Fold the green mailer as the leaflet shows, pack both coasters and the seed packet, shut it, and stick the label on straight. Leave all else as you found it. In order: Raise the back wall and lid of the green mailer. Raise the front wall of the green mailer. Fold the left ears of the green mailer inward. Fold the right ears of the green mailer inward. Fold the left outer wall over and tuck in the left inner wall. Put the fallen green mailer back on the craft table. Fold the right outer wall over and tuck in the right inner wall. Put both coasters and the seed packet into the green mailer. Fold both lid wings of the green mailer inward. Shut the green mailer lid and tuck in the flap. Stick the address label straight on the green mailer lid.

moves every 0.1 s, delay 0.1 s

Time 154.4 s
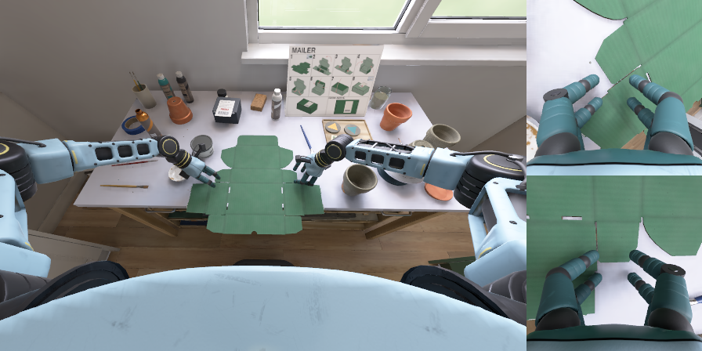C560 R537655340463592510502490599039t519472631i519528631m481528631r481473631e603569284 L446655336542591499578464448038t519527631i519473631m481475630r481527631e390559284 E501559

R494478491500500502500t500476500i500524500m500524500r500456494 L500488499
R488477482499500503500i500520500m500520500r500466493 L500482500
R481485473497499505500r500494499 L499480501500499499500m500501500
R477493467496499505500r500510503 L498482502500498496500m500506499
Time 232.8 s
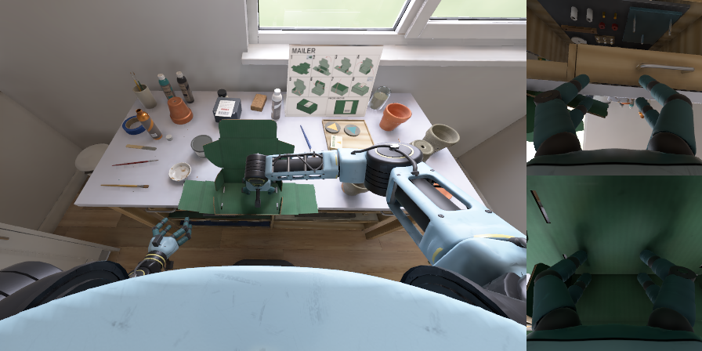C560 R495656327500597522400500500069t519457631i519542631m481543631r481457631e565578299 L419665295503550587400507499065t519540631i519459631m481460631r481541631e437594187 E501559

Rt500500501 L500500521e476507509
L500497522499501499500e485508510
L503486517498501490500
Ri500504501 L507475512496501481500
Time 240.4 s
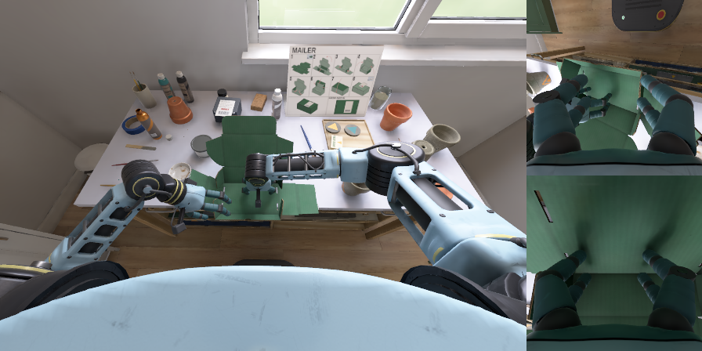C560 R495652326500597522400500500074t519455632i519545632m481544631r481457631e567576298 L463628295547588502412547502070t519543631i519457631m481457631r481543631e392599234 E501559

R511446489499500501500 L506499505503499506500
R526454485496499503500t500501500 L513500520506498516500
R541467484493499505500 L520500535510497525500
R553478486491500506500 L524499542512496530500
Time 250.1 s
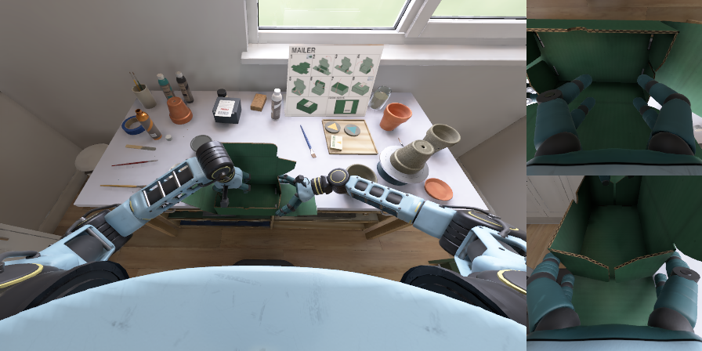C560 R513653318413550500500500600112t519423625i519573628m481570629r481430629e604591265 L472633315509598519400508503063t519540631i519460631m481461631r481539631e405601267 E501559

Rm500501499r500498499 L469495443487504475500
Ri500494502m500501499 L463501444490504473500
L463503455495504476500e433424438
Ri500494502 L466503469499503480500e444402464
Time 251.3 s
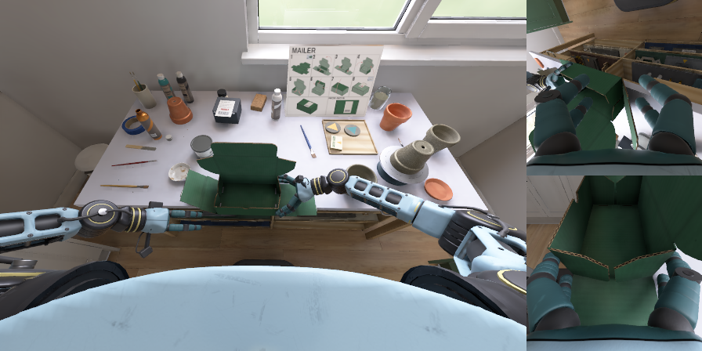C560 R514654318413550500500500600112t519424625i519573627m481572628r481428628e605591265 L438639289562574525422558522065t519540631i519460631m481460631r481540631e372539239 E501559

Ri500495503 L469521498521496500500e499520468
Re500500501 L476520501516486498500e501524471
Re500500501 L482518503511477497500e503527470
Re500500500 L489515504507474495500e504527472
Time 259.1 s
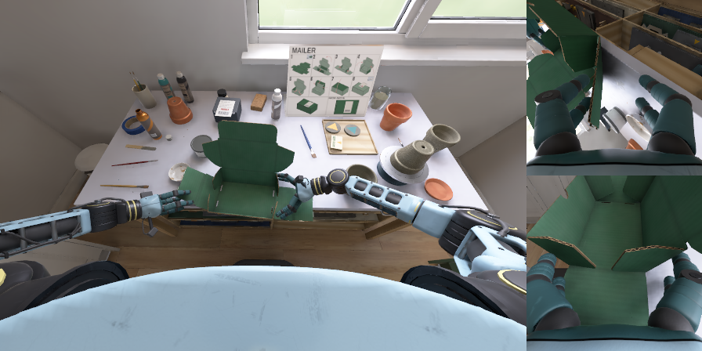C560 R514654318413550500500500600112t519420622i519581622m481580622r481420622e605591265 L427648309566561545432573501065t519540631i519460631m481460631r481540631e372554242 E501559

Rt500494496i500506496m500506496r500494496 L504484502498506500500
Rt500486491i500514490m500514490r500486490 L508470504495512500500
Rm500513491r500487491 L512461505493515501500
R501500499500500499500r500490493 L515461506492515501500
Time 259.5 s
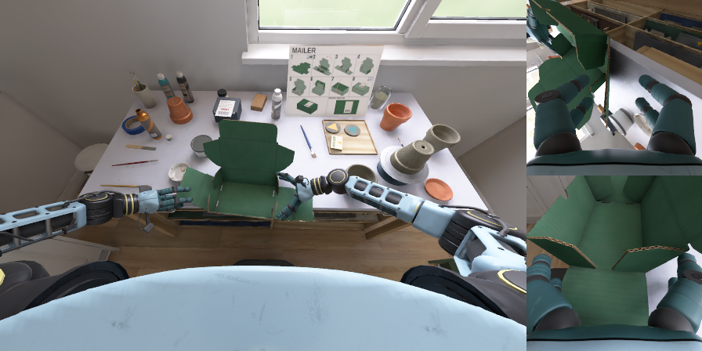C560 R514654318413550500500500600112t519408615i519591616m481590616r481412617e605591265 L430639311570562534432573505065t519540631i519460631m481460631r481540631e372552240 E501559

R502500497500502495500 L518463509491513501500
R504501495500503491500 L520467510491512501500
R504501494499504489500 L515477507493508501500
R505501493499504487500 L506487503
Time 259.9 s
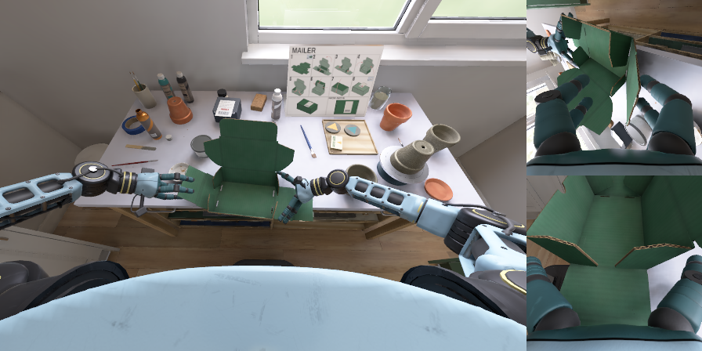C560 R515655316418558503504500600112t519406613i519593614m481594613r481406613e607587266 L436628313573566517432573508065t519540631i519460631m481460631r481540631e372552243 E501559

R505501493499504487500 L489488503498502503500
R505501493500504487500 L477482505499503506500
R504501493500504487500 L481478504498503509500
R504501494499504488500 L493477503498503510500
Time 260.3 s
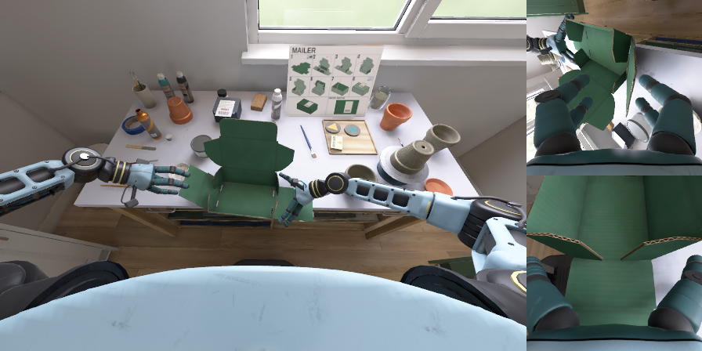C560 R516655314429570507509500600112t519406613i519593614m481594613r481406613e609582269 L430622315569571513428569508065t519540631i519460631m481460631r481540631e372551242 E501559

R504501496499503492500 L503477501499502511500
L510479501500502512500t500503500i500497500m500497500r500503500
R501499499500500499500 L527489502501502517500
L546502503502502522500t500502500r500502500
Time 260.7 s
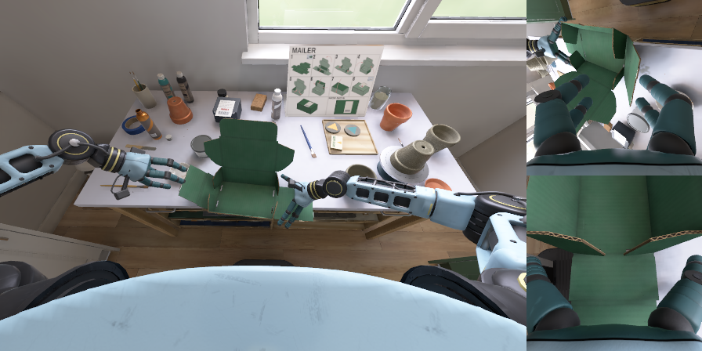C560 R517656314434575508512500599112t519406613i519593614m481594613r481406613e610580270 L434616316557582511418556510068t519542631i519458631m481458631r481542631e372550243 E501559

L559510505503502526500m500499500e510519556
L562512507504502527500e520520571
L559516510506501525500e531519577
L556523513506499522500e541520576
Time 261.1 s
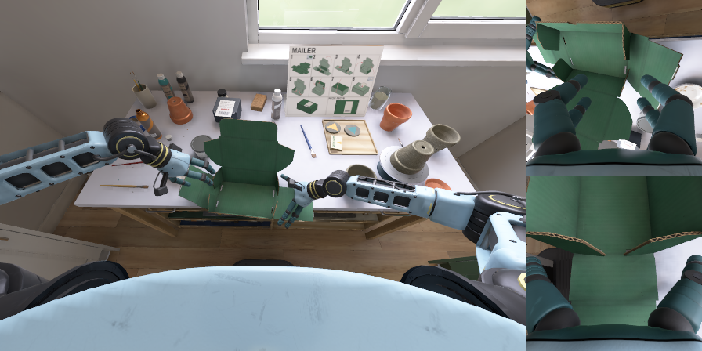C560 R517656313435575507511500599112t519406613i519593614m481594613r481406613e609580270 L454621318528595513405527514070t519543631i519457631m481457631r481543631e378557266 E501559

L551531516507498519500
L546536517506497516500
L536544515505498513500
L526550511504498509500
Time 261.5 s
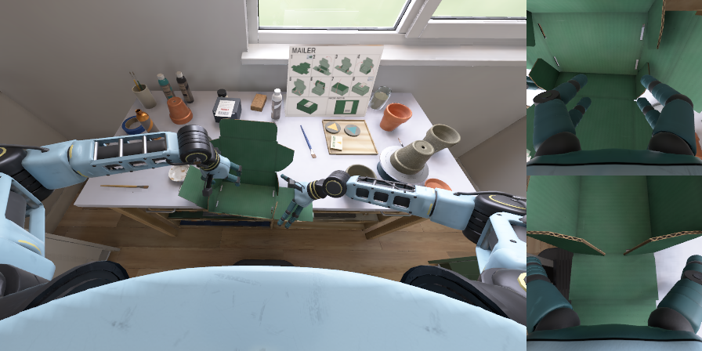C560 R517656313434575507511500599112t519406613i519593614m481594613r481406613e609580270 L470634325507598520401505512070t519543631i519457631m481457631r481543631e396566288 E501559

L514557505503499505500
L506557500e519524504
L500546498
L498530497
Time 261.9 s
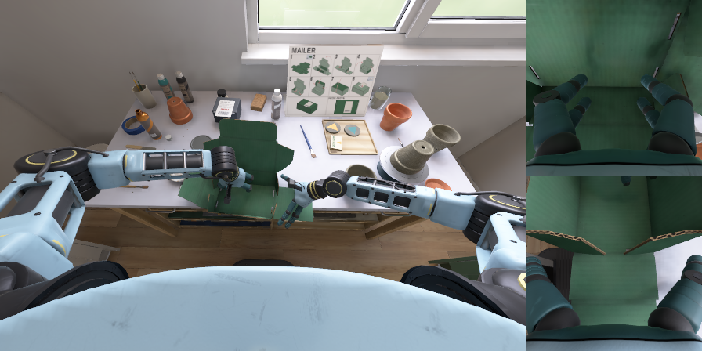C560 R517656313434575507511500599112t519406613i519593614m481594613r481406613e609580270 L474653327502597522401500511070t519543631i519457631m481457631r481543631e404574291 E501559

L498519498
L498514498
L498511499
hold
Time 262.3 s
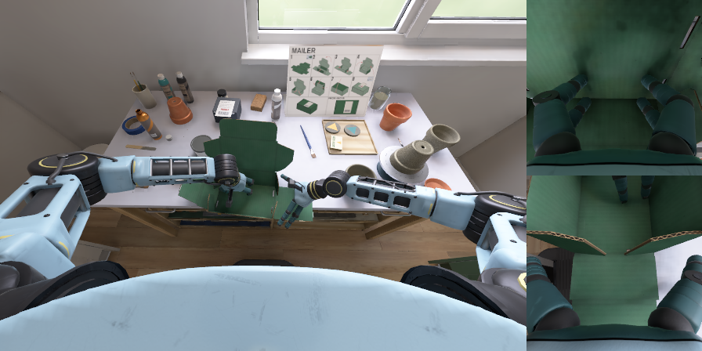C560 R517656314434575508511500599112t519406613i519593614m481594613r481406613e609580271 L474657327502597523401500511070t519544631i519457631m481457631r481543631e405576291 E501559

hold
Lt500499501
hold
hold
hold
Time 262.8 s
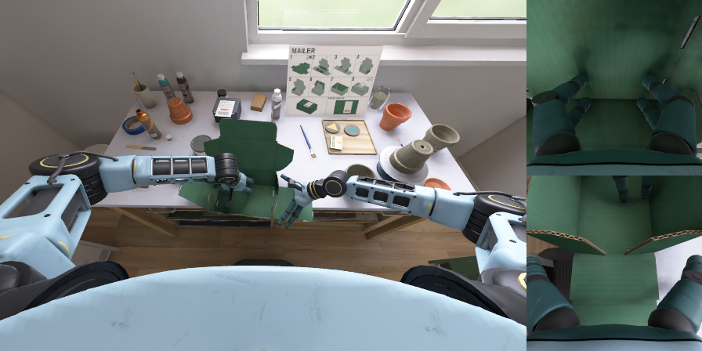C560 R517656314434575508511500599112t519406613i519593614m481594613r481406613e609580271 L474657328502598522401500511070t518544631i519457631m481457631r481543631e405576292 E501559

Li500499501
R499499500 Lt500498501
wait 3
R494500501500500503500
R489501502501500506500 Li500499502
R485502502501500508500
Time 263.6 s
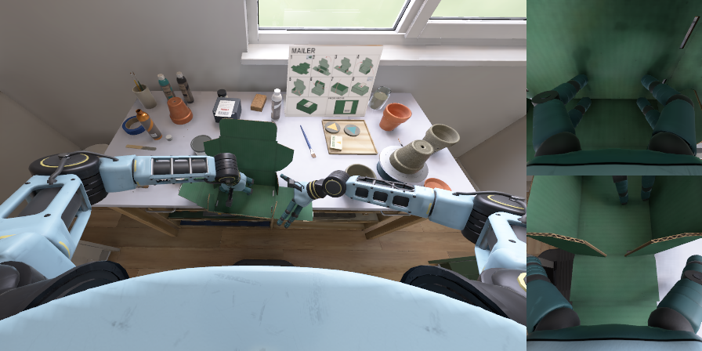C560 R515656314432573508511500599112t519406613i519593614m481594613r481406613e608581271 L474657328502598522401500511070t518544631i519457631m481457631r481543631e405576292 E501559

R484502502501500508500 Lt501498501
R484502502501500508500
R486502502501500507500t500501501i500499500r500501500
R489500501501500507500t500503502i500496504m500496504r500504504 Lt500498501
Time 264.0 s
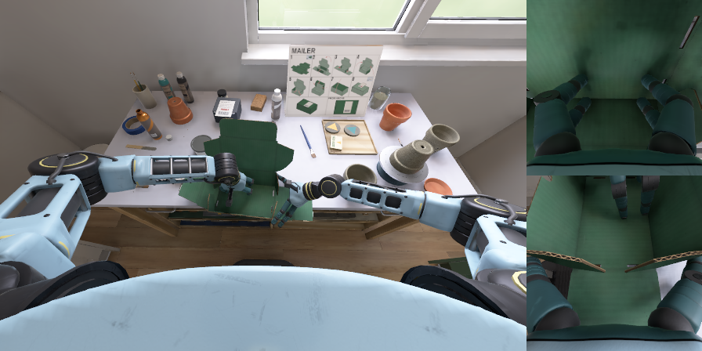C560 R510656315425566509512500599112t519406613i519594613m481594613r481407614e606585270 L474656328503598522401500512070t519544631i519457631m481457631r481543631e405576292 E501559

R493498500501500507500t500504504i500493506m500494506r500506505 Li500498501
R494497500501499507500
R495497501501499507500t500502502m500496503 Lt500496501
R495497500501499506500t501502501 Li500496500
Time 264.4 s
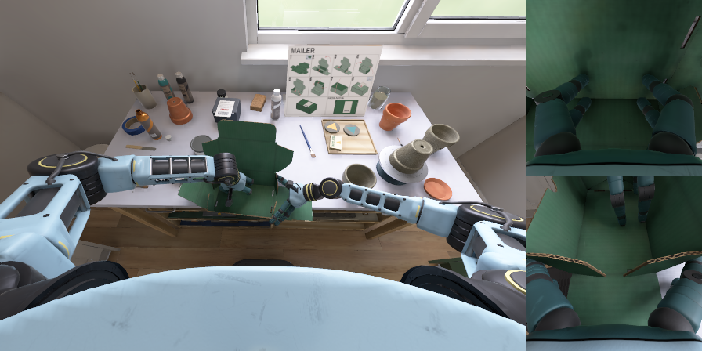C560 R509656315419558510512500599112t518408615i519592615m481589618r481412618e605588267 L473656328503598522401500511070t519544631i519458632m481457631r481543631e404576292 E501559

R496496500501499506500i500496504 Lt500496501
R497496500501499506500
R498496501501499506500t501503502i500494504m500497501r500503502
Ri500494504m500497502 Lt500496500
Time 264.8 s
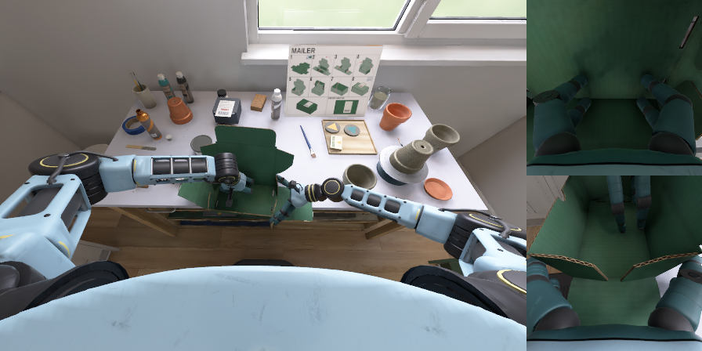C560 R509654315415551510512500599112t518410616i519590617m481587619r481413619e605591264 L474656328502598522401499511070t519543632i519457631m481457631r481543631e405576292 E501559

Rt500502502i500494504m500497502r500504503
Rt500503503i500494504m500496503r500504503
R498499499500500500500t500504503r500504502
Re500498503
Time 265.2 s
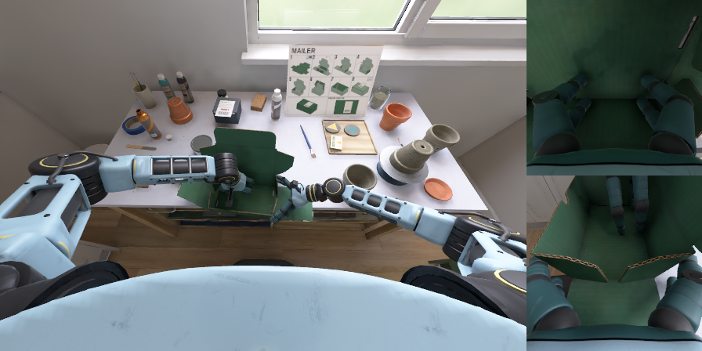C560 R509654315414550510512500599112t518412618i519586619m481583622r481417622e605591263 L474657328502598522401500511070t519543631i519457631m481457631r481543631e405576292 E501559

Lt500497501
Ri500495503m500498501r500501501
Rt501503502r500501501
Rm500498501r500502501
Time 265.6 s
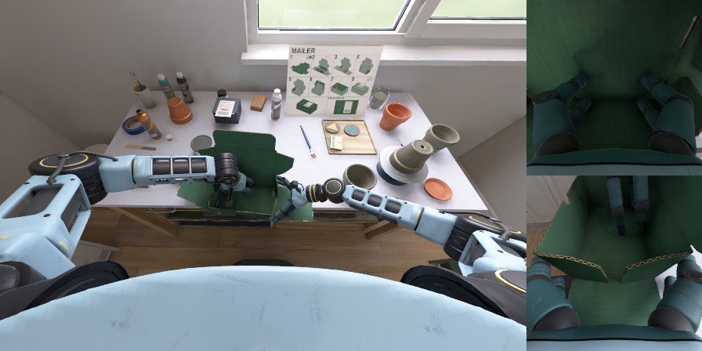C560 R509654315414550510512500599112t518414619i519585620m481581623r481419623e605591264 L474657328502598522401499511070t519543631i519457631m481457631r481543631e405576292 E501559

hold
R499499500t500507504i499491504m500494502r500506502
R500499500
R501499499t500507504
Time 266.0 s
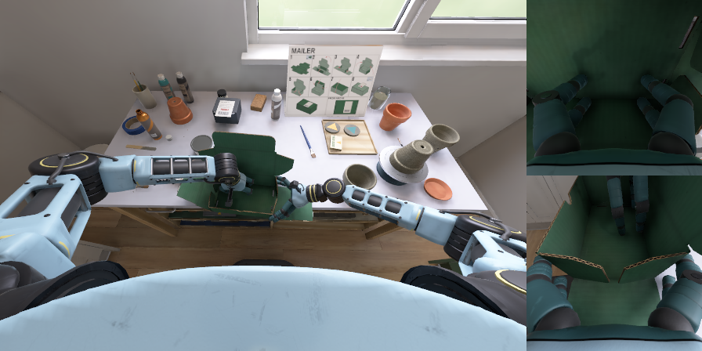C560 R509654315414550510512500599112t519417621i519581622m481576625r481424625e605591264 L474657328502598522401499511070t519543631i519457631m481457631r481543631e405576292 E501559

Rt500506503i499493504m500497501r500503502
Rm500497501r500503501 Li500498501
Rt500506503i499492504m500495502r500505502
Rt500506503i499492504m500494502r500506502
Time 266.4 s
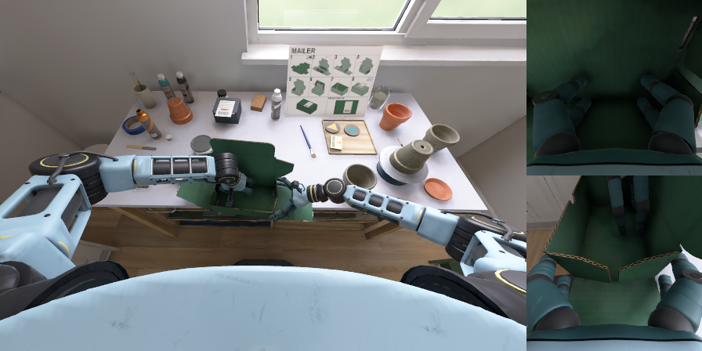C560 R509654315414550510511500599112t519422623i519577624m481572626r481428626e606591263 L474657328502598522401499511070t518543631i519457631m481457631r481543631e405576292 E501559

Rt500506503i499491505m500494503r500506503
Rt500509505i499488506m500492504r500508504
Ri499490506m500496503r500504503
Rt500505503i499492504m500500501r500500501
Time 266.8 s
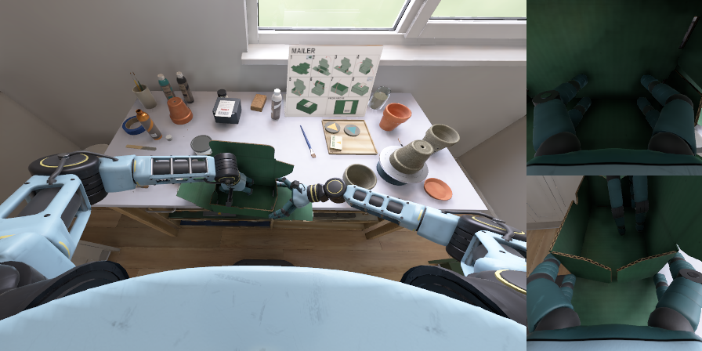C560 R510654315414550510512500599112t519426626i519575626m481566629r481434630e606590263 L474657328502598522401499511070t518543631i519457631m481457631r481543631e405576292 E501559

Rt500503502i500495503
R498502501i500495503m500502500r500498500
R499503501499500500500m500502499r500497499 Lt501497500
R499504501t500503502m500503499r500496499
R500505501m500503499
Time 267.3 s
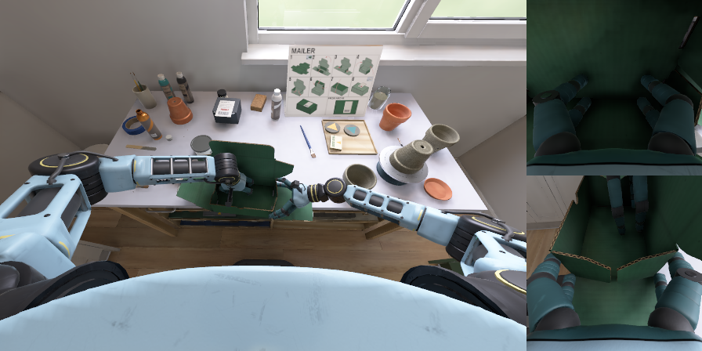C560 R510654315414550510511500599112t519425626i519575626m481568629r481432629e606591263 L474657328502598522401500511070t519543631i519457631m481457631r481543631e405576292 E501559

R500505501499500500500t500503502i500496502r500497499
Rm500502499
Rr500499499 Lt500497501
hold
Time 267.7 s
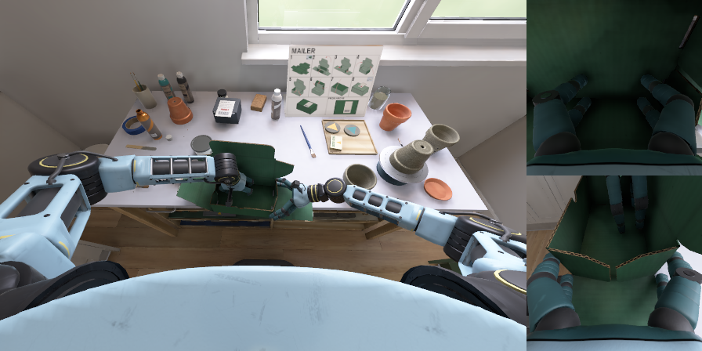C560 R510655315414549509511501599112t519423625i519575626m481571628r481429628e605591263 L474657328502598522401500512070t519543631i519457631m481457631r481543631e405576292 E501559

hold
R499503501
R499504501
hold
hold
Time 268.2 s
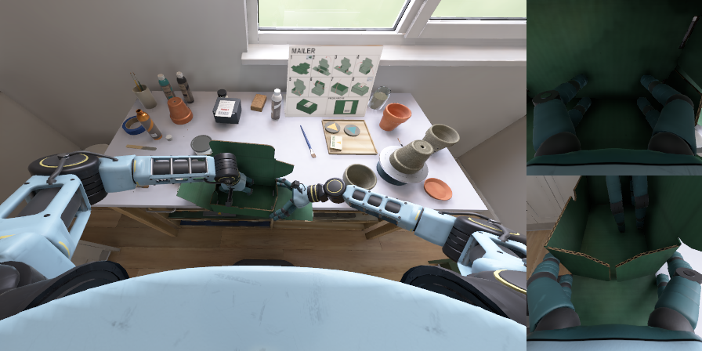C560 R510655315414549509511501599112t519423625i519574626m481572628r481428628e605592263 L474657328502598522401500511070t519543631i519457631m481457631r481543631e405576292 E501559

Ri500497501
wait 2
L499495498t500500501i500496501m500498500r500502500
L499478497t500493501i500505501m500506500r500494500
L503456493t500488500i500511500m500512500r500488500e491481503
L508441488i500510499m500512500
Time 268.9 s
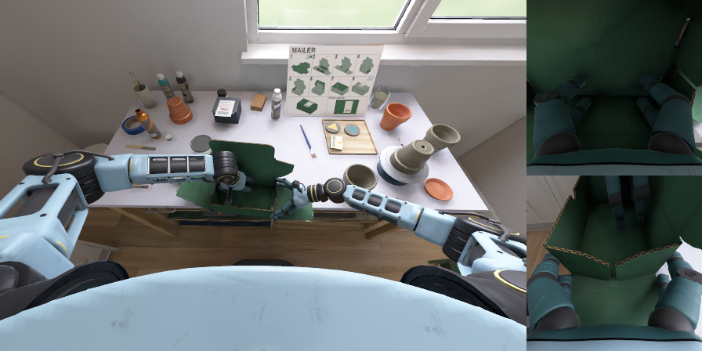C560 R510655315414550509511502599112t519423625i519574626m481572627r481428627e605591262 L474649326503597522401500511061t519537632i519459632m481461631r481539631e403573291 E501559

L513435486503501499500t500495499i500510499m500511500r500489500
L516435487506501497500t500495500i500505500m500505500r500495500
L520436490509502494500t500497500i500505500m500504500r500496500
L521440493511502493500t500499500i500502500m500501500r500499500e502488504
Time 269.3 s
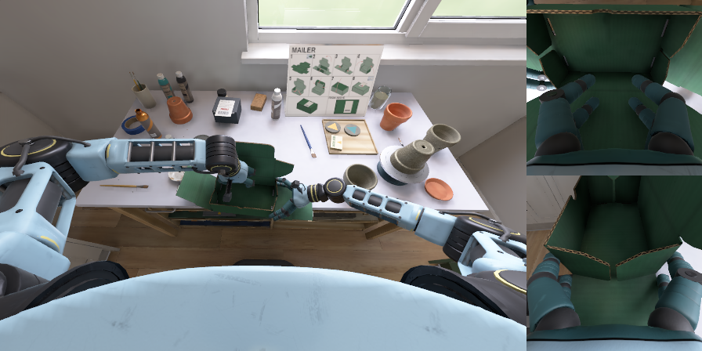C560 R510655315414550509511501599112t519424625i519574626m481572627r481428627e605591262 L480626322507595529401503513045t519529631i519468631m481470631r481530631e402565293 E501559

L516459501509501495500t500491498i500515497m500515497r500484497e503496503
L509481508t500499500i500503500m500501500r500499500
L503496513
L501501514
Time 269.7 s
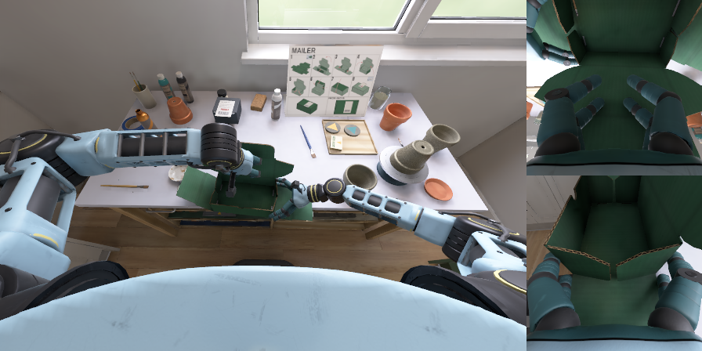C560 R510655315414550509511501599112t519424626i519575626m481572627r481428627e605592263 L485616324511592536401506514036t519526631i519474631m481475631r481525631e403565294 E501559

L501501514
L499500511500501499500
L484497494497502495500
L466496477494504491500
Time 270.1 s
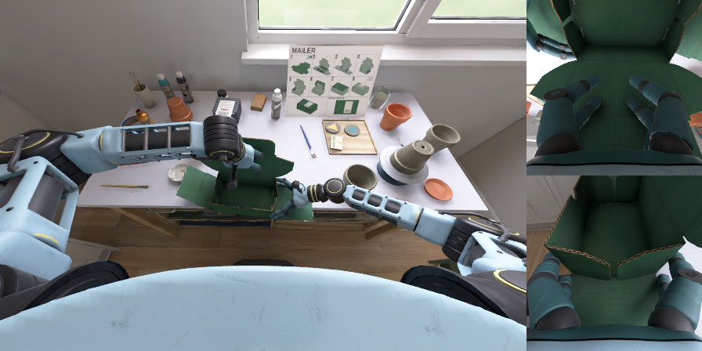C560 R510655315414549509511502599112t519424626i519576625m481572627r481428627e605592262 L483616328513593535401508515039t519528631i519472631m481472631r481527631e401565293 E501559

L449497476492505486500
L439499486492506484500
L434500496492506482500
L433501500492505482500
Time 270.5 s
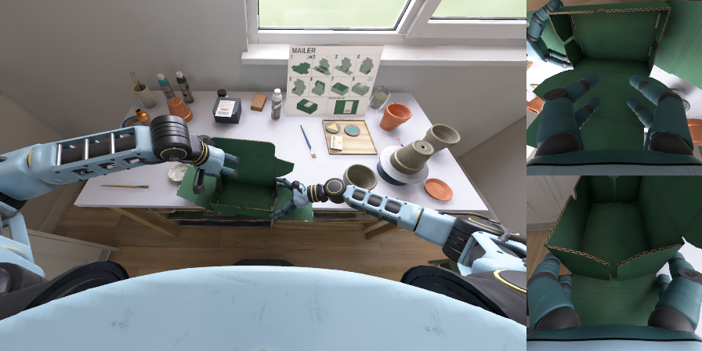C560 R510655315414550509511501599112t519424626i519576625m481573627r481428627e606592263 L464615321532592524406528520039t519528631i519472631m481472631r481528631e380560270 E501559

L433504501492504481500
R500501499 L433508502492502480500
L434514503493499479500
L436520504493496479500
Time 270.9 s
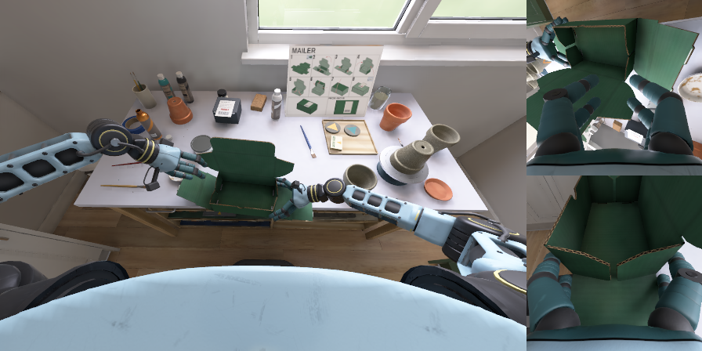C560 R510655315414550509511501599112t519424626i519576625m481573627r481428627e605592263 L441618322555582514417552518040t519528631i519472631m481472631r481528631e373554251 E501559

L437524504493495479500
L440527503494495478500
L451537503495496476500
L466549502496497475500
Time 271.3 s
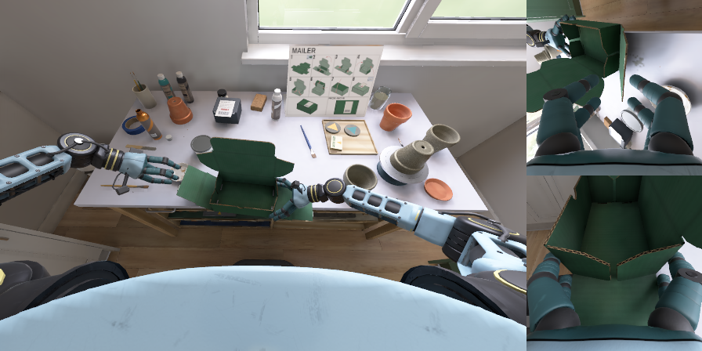C560 R510656315414550509511501599112t519424626i519576625m481573627r481428627e606592263 L419628323575565511434575508040t519528631i519472631m481472631r481528631e373556250 E501559

L488558501498498479500e516541536
L506558499499499484500
L512540498
L510519498500500497500
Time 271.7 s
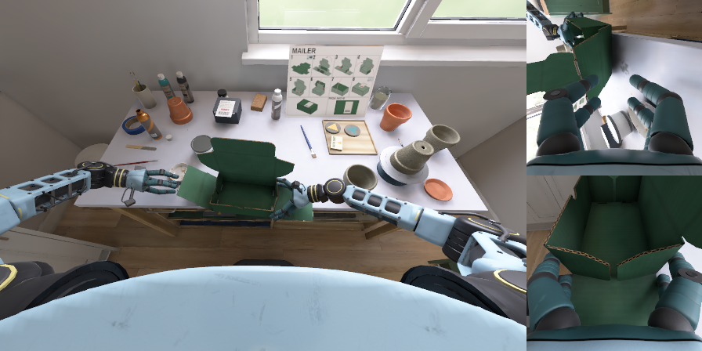C560 R510656315414550509511501599112t519424626i519576625m481573627r481428627e606592262 L418646323588546510453588506040t519528631i519472631m481472631r481528631e379570261 E501559

L505505498
hold
hold
L510496500499500499500t500502500i500498500m500498500r500502500
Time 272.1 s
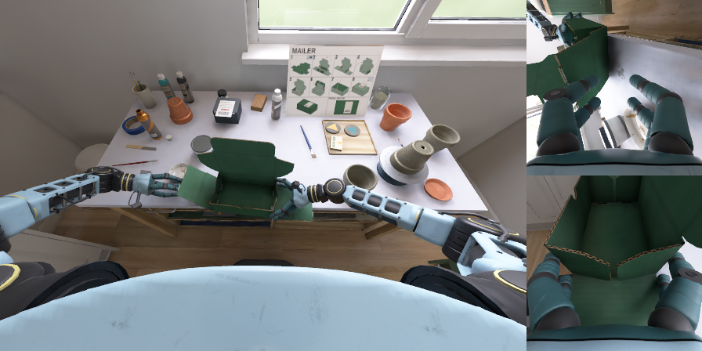C560 R510656315414550509511501599112t519424626i519576625m481573627r481428627e606592262 L419648323588546511453588506040t519528631i519472631m481472631r481528631e379571261 E501559

L519492501499500498500t500504500i500497500m500497500r500503500
L525491500499500497500t500503500r500503500
L526492498500500496500t500504500i500496500m500496500r500504500
L527492496500500495500t500502500
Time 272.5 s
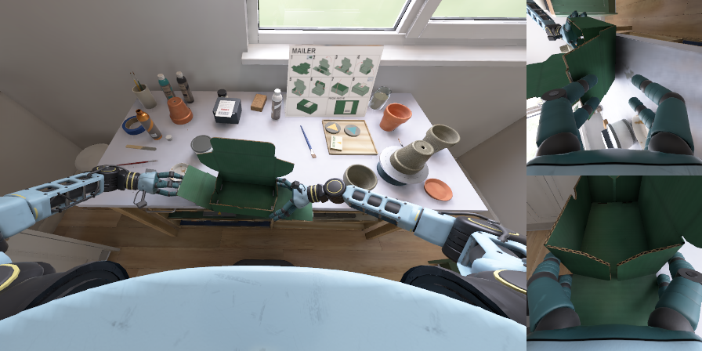C560 R510656315414550509511501599112t519424626i519576625m481573627r481428627e605592262 L426645323590543510456590505046t519531631i519469631m481469631r481531631e379571261 E501559

L527492496500500495500t500503500i500496500m500496500r500504500
L527492496499500495500
L527493496499500495500t500503500i500496500m500497500r500503500
L527494496500500495500
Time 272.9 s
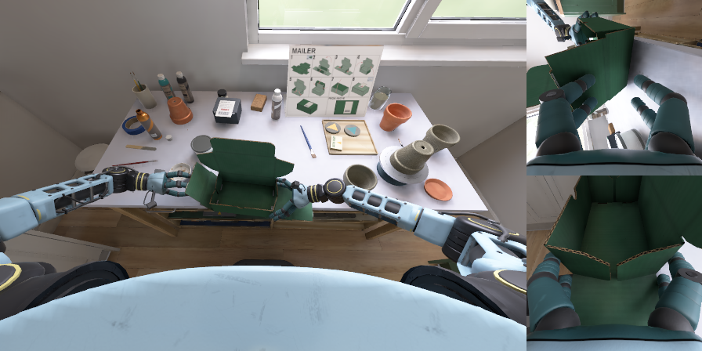C560 R510656315414550509511501599112t519424626i519575625m481573627r481428627e605592262 L436643322592538510462592504052t519534631i519466631m481466631r481534631e379571260 E501559

L525495496500500495500i500497500m500498500r500502500
L517496497
L509498498
L503499499i500498500
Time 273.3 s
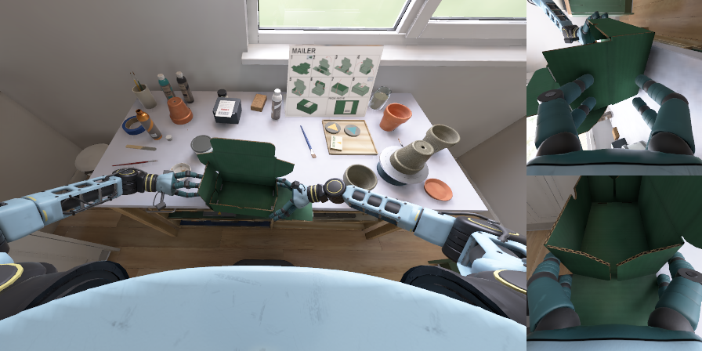C560 R510656315414550509511501599112t519424626i519575625m481573627r481428627e605592262 L442641321594534510466594504054t519535631i519465631m481464631r481536631e379572260 E501559

Li500497500
hold
L501499499t500504500i500494500m500497500r500503500
L507499499500501500500i500494500
L512499498t500502500i500495500m500498500r500502500
L516499498500501499500
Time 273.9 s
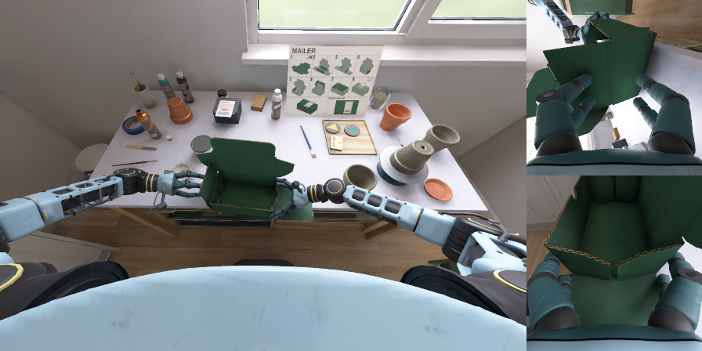C560 R510656315414550509511501599112t519424626i519575625m481573627r481428627e606592262 L444641321594534509466594504062t519539631i519461631m481462631r481538631e379572261 E501559

L517500498500500497500i500499500m500501500r500499500
L517501498500500496500t500496500i500507500m500507500r500493500
L516501497t500493499i500512499m500512499r500488499
L514499497502497506500t500489498i500518498m500517497r500483497
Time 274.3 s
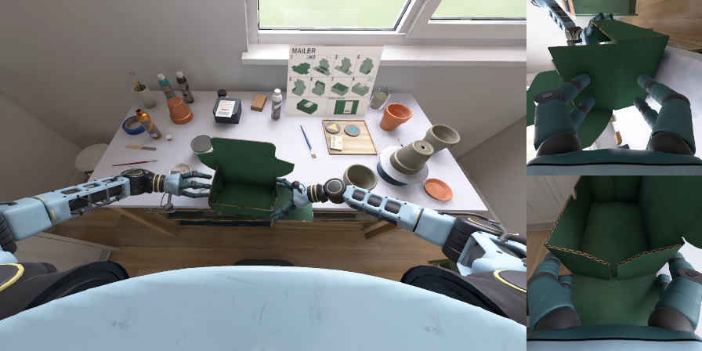C560 R510656315414550509511501599112t519424626i519575625m481573627r481428627e606592262 L450641321595530509469595504059t519537631i519462631m481465631r481535631e380574262 E501559

L511498497504494516500t500499500i500501500m500499500r500501500
L508496497506492522500t500503501i500498501m500493501r500507501
L508495497508491523500
L508496497508492524500i500496501
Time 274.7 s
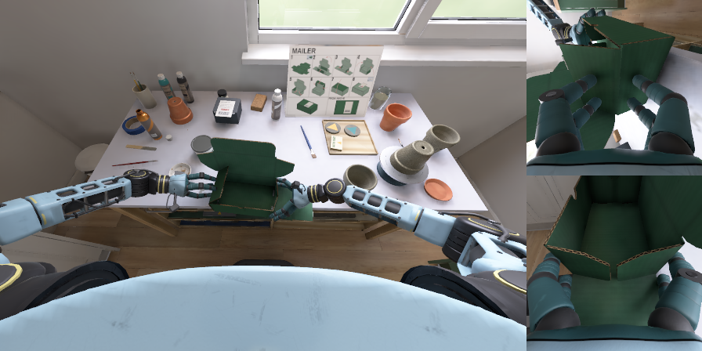C560 R510656315414550509511501599112t519424626i519575625m481573627r481428627e606592262 L453641320587547517452587506051t519534631i519467631m481468631r481532631e377567257 E501559

L507497497509493524500i500498501m500499500r500501500
L506498498508494521500
L506498499507495517500t500499500i500501500
L505498499506496514500
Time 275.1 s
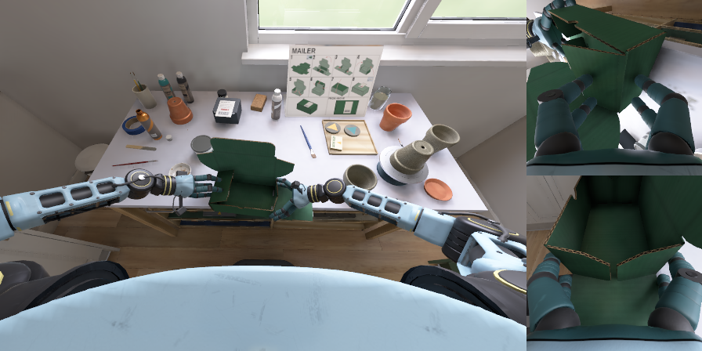C560 R510656315414550509511501599112t519424626i519575625m481573627r481428627e605592263 L455641320569566530429570509055t519535631i519464632m481466631r481534631e375560257 E501559

L503498500505498510500
Li500502500e501496505
hold
hold
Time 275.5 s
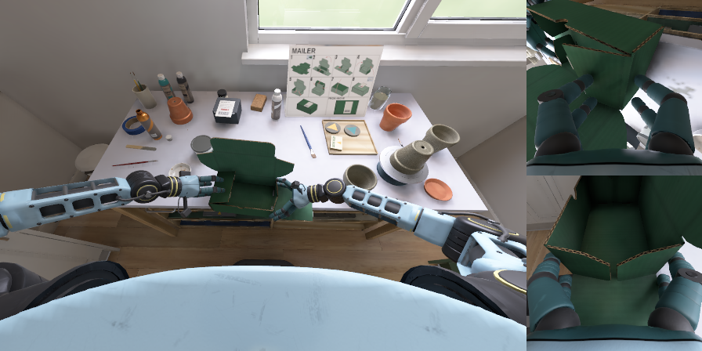C560 R510656315414550509511501599112t519424626i519575625m481573627r481428627e605592263 L456640320561571535422562510053t519534631i519464631m481466631r481534631e375558258 E501559

Li500502500
hold
L501501499500500501500t500503500i500500499m500497500r500503500
L503501498500500507500
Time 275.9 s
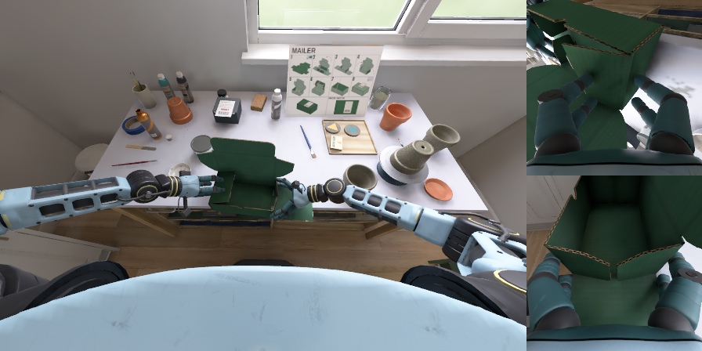C560 R510656315414550509511501599112t519424626i519575625m481573627r481428627e605592263 L456640320560572535422561510054t519534631i519464631m481466631r481534631e375558259 E501559

L506502498501500513500t500505500i500497500m500495500r500505500
L507502499502500518500
L508502500503499519500t500504500i500494501m500495500r500505500
L508502500503499519500
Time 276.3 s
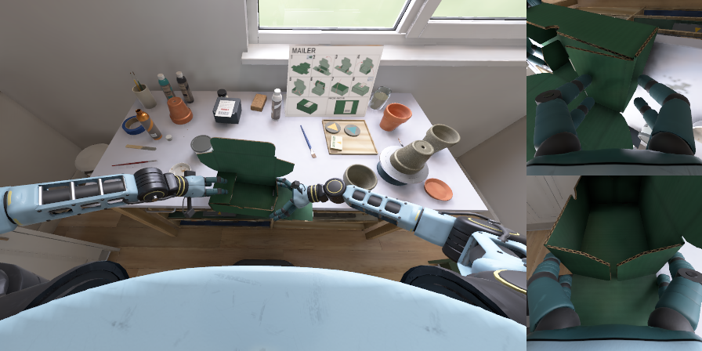C560 R510656315414550509511501599112t519424626i519575625m481573627r481428627e605592263 L457642319546581536412545511062t519539631i519461631m481461631r481539631e377560262 E501559

L508503499503499518500i500496500m500498500r500502500
L506505499503500517500
L505508499503500516500i500499500m500501500r500499500e512515518
L503510499502500515500t500499500i500502500e513519515
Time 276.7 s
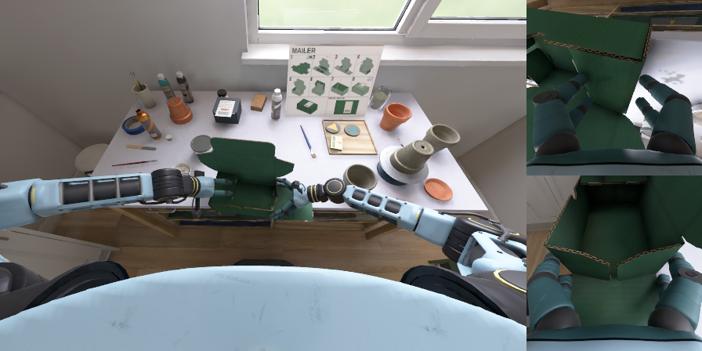C560 R510656315414550509511501599112t519424626i519575625m481573627r481428627e605592263 L459643319528588539404526512067t519541631i519457631m481459631r481541631e380564269 E501559

L503511499502500515500t500497500i500501500m500503500r500497500e514521514
L501511499502500514500t500495500i500509500m500509500r500491500e514518514
L500510499502500514500t500488498i500520498m500520497r500481497
L499509499501499513500t500492499i500515499m500514498r500486498
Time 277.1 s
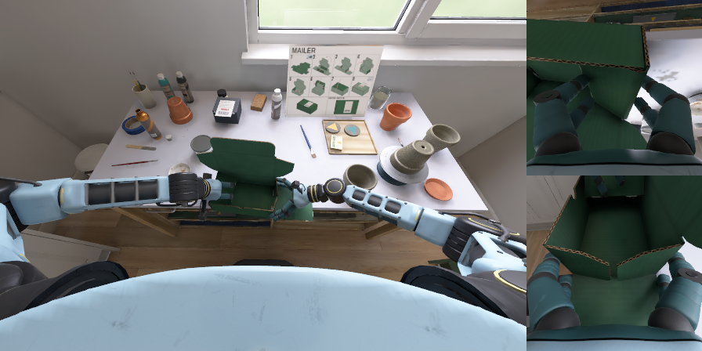C560 R510655315414550509511501599112t519424626i519575625m481573627r481428627e605591263 L459647319513590541401508513056t519535631i519463631m481468631r481533631e385570274 E501559

L498509499501499512500t500494499i500510499m500507499r500492499
L498509499501500511500t500496500m500502500r500493499
L497508499501500510500t500496500i500505500m500502500r500492499
L497507499501501509500t500491499i500512498m500509499r500487498
